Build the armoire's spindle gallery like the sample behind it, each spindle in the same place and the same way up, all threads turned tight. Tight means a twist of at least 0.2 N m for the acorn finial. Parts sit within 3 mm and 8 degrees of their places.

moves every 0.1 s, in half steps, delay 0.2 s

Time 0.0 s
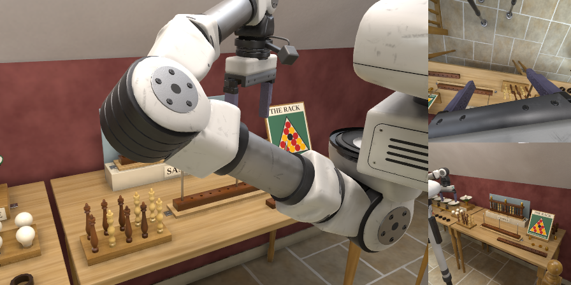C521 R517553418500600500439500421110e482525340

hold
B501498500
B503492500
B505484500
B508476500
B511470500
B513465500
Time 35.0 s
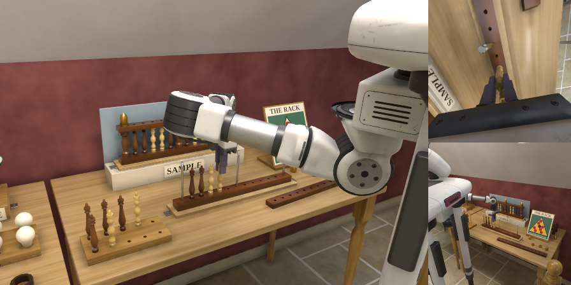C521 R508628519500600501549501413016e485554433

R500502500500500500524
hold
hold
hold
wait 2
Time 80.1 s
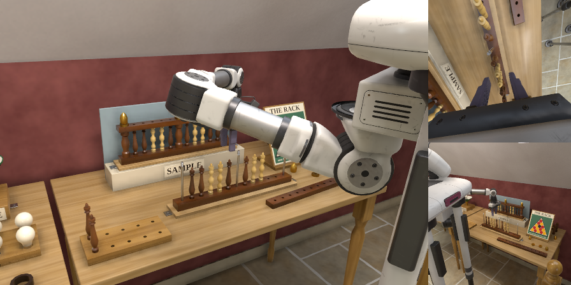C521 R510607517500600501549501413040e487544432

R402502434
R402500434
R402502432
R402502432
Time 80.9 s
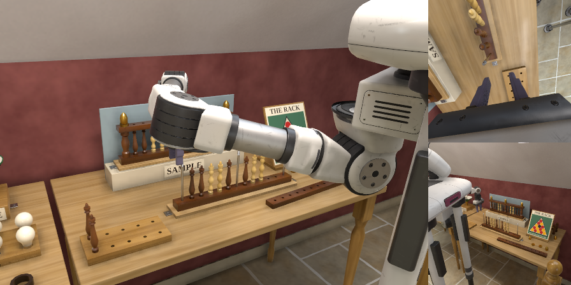C521 R470607490500600501549501413040e483547402

R402500432
R402502432
R402504432
R402508434
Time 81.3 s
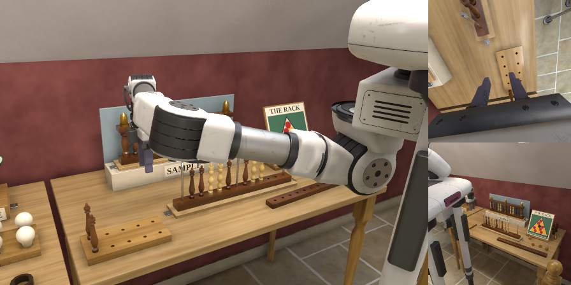C521 R451607477500600501549501413040e484549393

R402512434
R406522435
R409534438
R426544450
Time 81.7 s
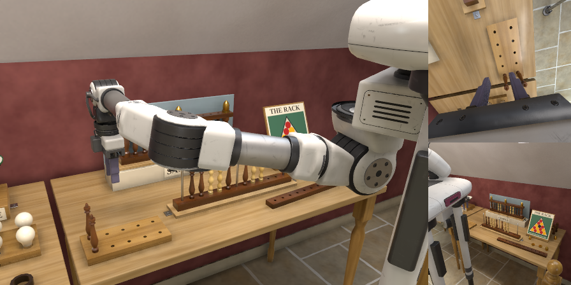C521 R430609464500600501549501413040e484552390

R454548470
R480538487
R492518497
hold
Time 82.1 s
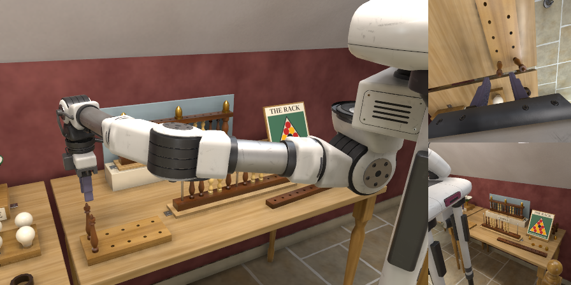C521 R418618455500600501549501413040e483558391

hold
hold
R502514502
R502528502
R500544502
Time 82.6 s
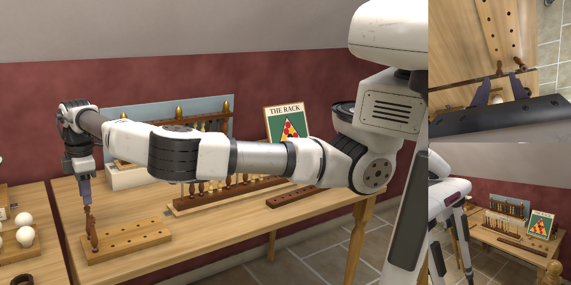C521 R417619455500600501549501413040e482559392

R500550500
R500548500
R500536500
R500520502
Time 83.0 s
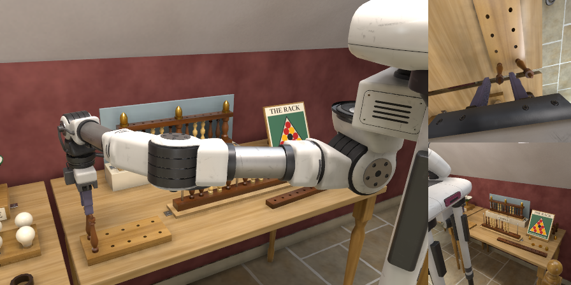C521 R417628455500600501549501413040e482563392

hold
hold
R500500500500500500460
hold
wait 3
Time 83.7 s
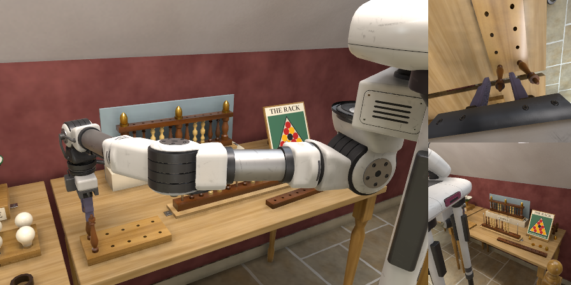C521 R417632455500600501549501413040e482566392

hold
hold
hold
R500496500
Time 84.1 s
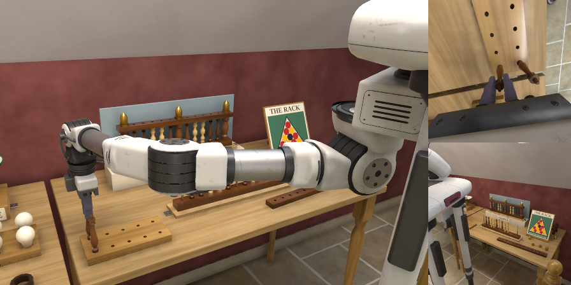C521 R417632455500600501549501413016e482566392

R500480500
R508460503
R536450519
R570452536
R592462549
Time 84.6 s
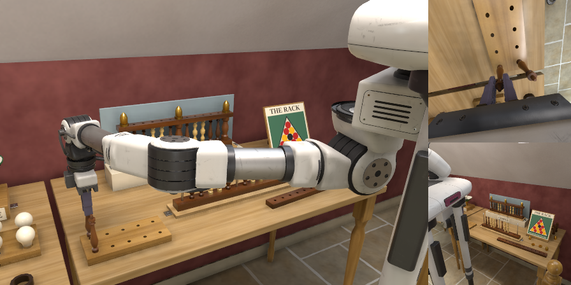C521 R417628456500600501549501413016e482564392

R600472552
R602476554
R602476554
R604476554
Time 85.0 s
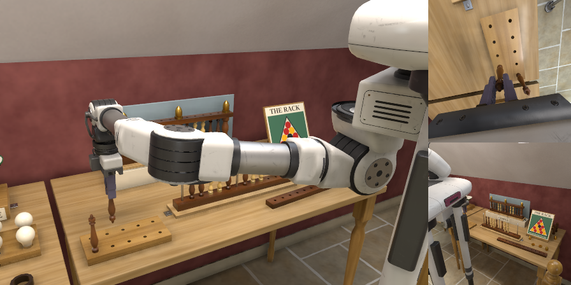C521 R434620464499600501549501413016e483557388

R604476554
R602476554
R602476554
R602476554
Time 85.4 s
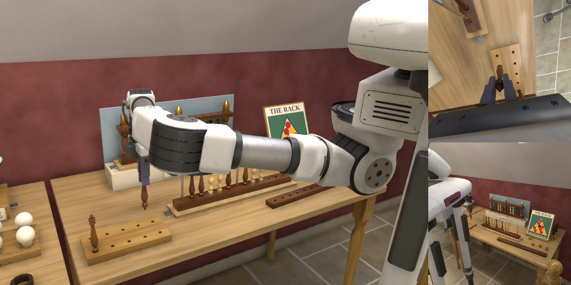C521 R455615474499600501549501413016e484553388

R602476554
R602476554
R602476554
R600476554
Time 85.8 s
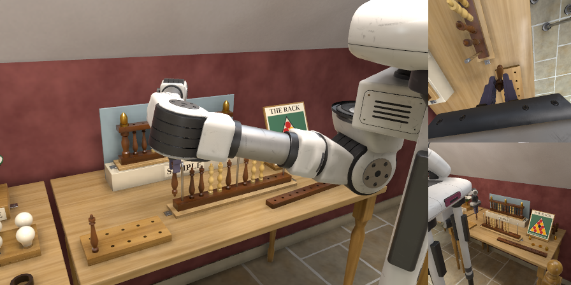C521 R475611485499600500549501413016e484548395

R602476556
R599476558
R599476560
R596478563
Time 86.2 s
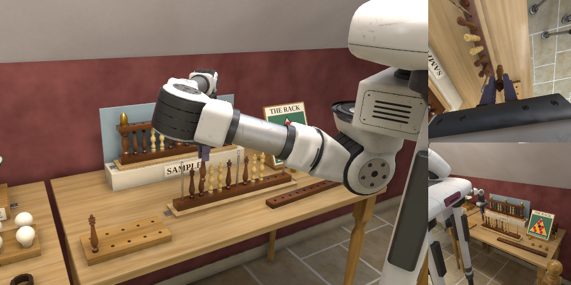C521 R496606496500600500549501413016e484544406

R594478565
R592476569
R587476572
R584476578e527510600
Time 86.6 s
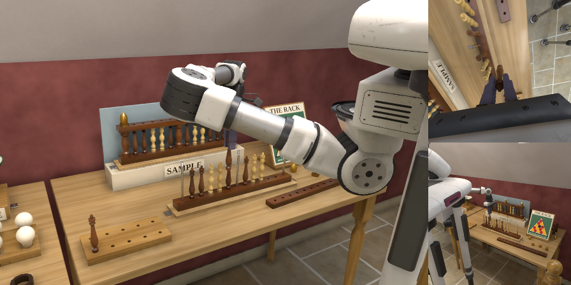C521 R516601508500600500549500413016e486540423

R582478580e531520603
R580480583e541512602
R577480585
R577488585
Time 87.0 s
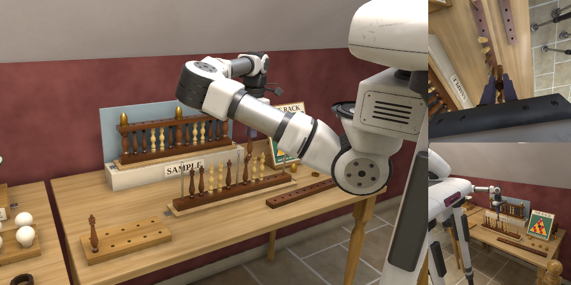C521 R534596523500600500549500413016e492541443

R574504582
R554546562
R531584536
R510610513
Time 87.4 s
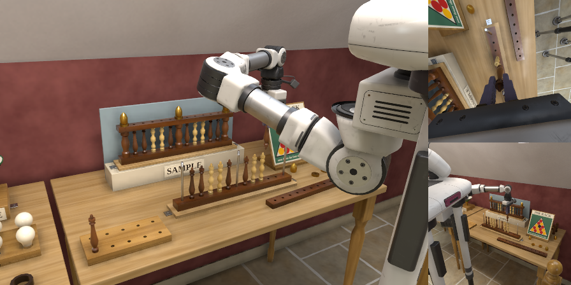C521 R549594540500600500549500413016e503541462

R504610503502500500500
R500592498
R500566498
R500534498
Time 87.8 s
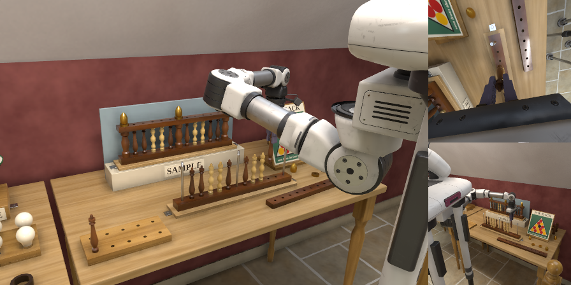C521 R554613545500600500549500413016e505550468

hold
R500500500
hold
hold
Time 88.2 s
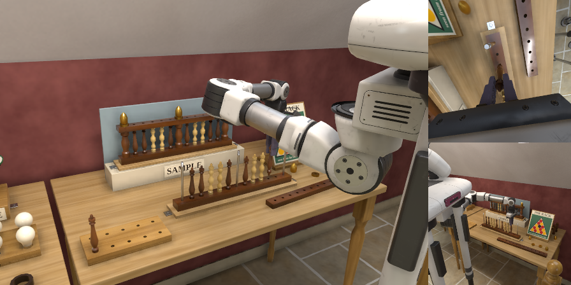C521 R554622545500600501549501413016e505554469

R500508500
R500518498
R500522498
R500520500
R500520500
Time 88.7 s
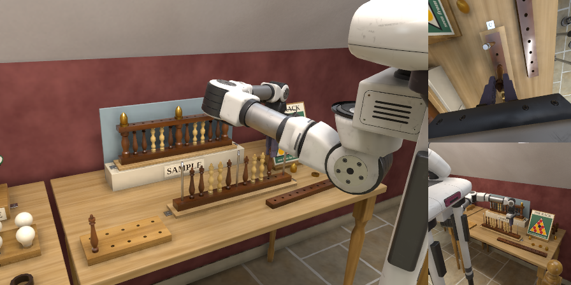C521 R554624545500600501549501413016e505555469

R500520500
R500514500
hold
hold
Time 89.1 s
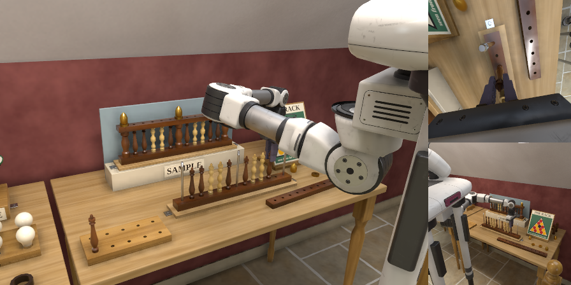C521 R554628545500600501549501413016e505557469

R500500500500500500524
hold
hold
hold
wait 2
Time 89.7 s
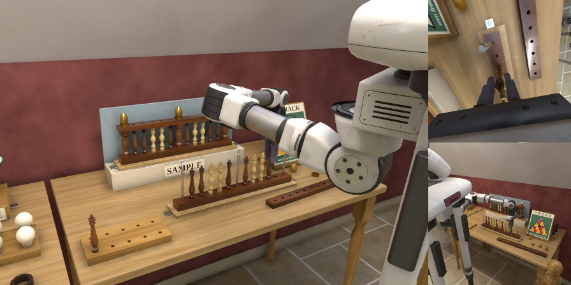C521 R554628545500600501549501413030e505557469

R500496500
R500480500
R500460500
R500442500
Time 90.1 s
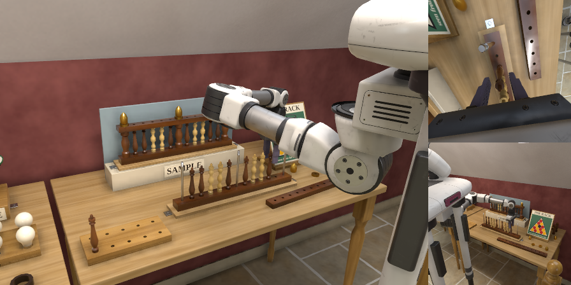C521 R554628545500600501549501413040e505557469

R493432495
R469430476
R444438454
R424456437
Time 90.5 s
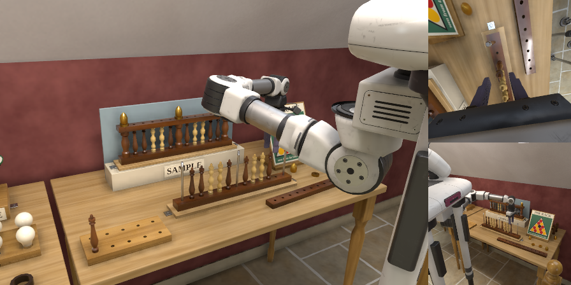C521 R553616544500600501549501413040e505552468

R414474432
R411488428
R409494427
R409498427
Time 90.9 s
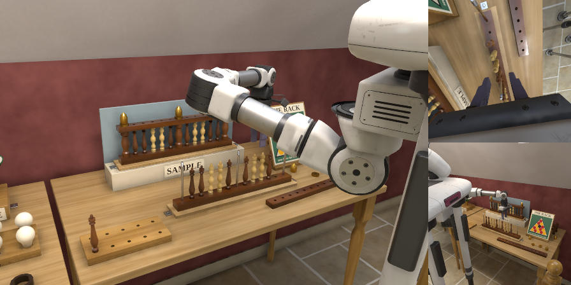C521 R537608532500600501549501413040e496546454

R409502427
R409504425
R409504425
R411502428
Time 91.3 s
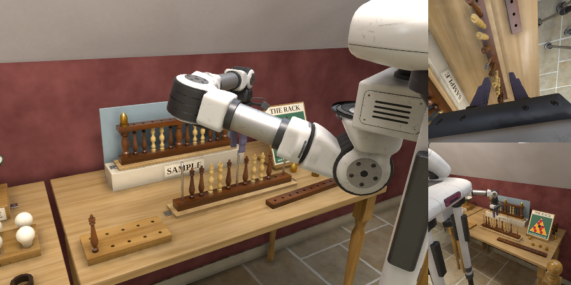C521 R519608517500600501549501413040e487546434

R411502428
R409504427
R409504427
R409504427
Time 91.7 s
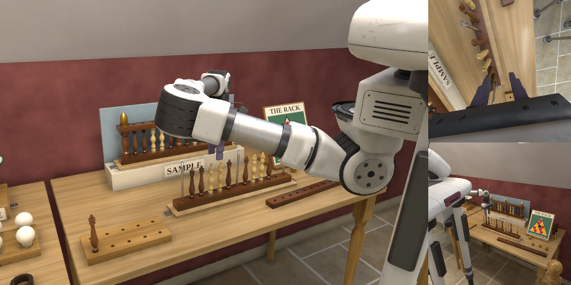C521 R500608502500600501549501413040e483547415

R409502427
R409504425
R409504427
R409504427
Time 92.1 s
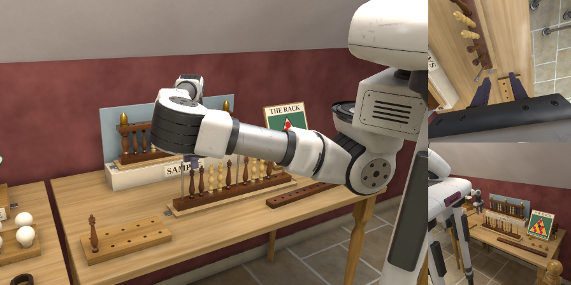C521 R482609488500600501549501413040e483549398

R409504427
R409504425
R411504428
R411504428
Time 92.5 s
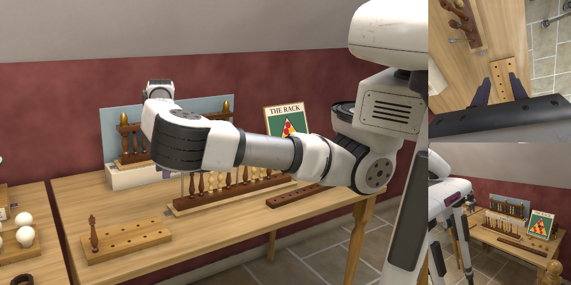C521 R463610473500600501549501413040e485551386

R409506427
R409508427
R411512428
R413520428
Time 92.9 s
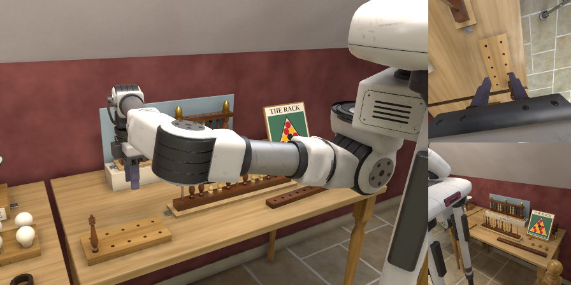C521 R445611458500600501549501413040e487553378

R418526433
R438532451
R462534471
R483524488
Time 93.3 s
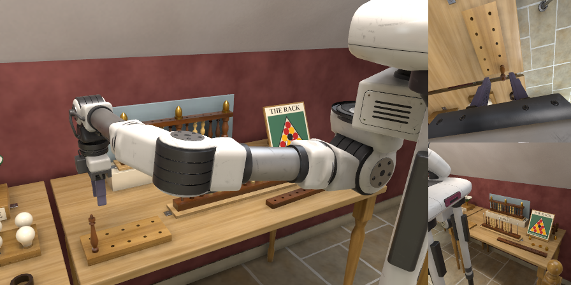C521 R427615444500600501549501413040e487557376

hold
hold
hold
R500514500
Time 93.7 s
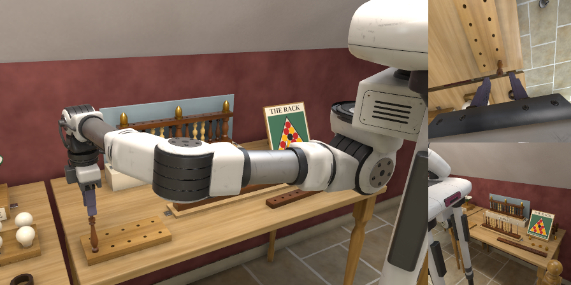C521 R424619442500600501549501413040e487559376

R500530500
R500546500
R500552500
R502550500
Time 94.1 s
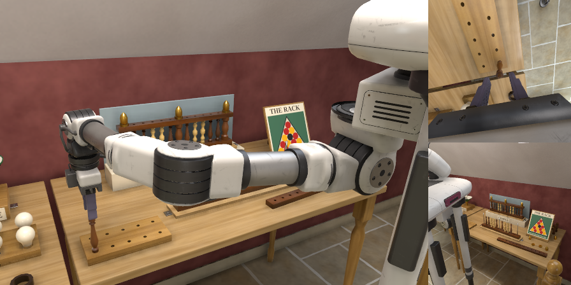C521 R424622442499600501549501413040e487561376

R500538500
R500522500
R500508500
hold
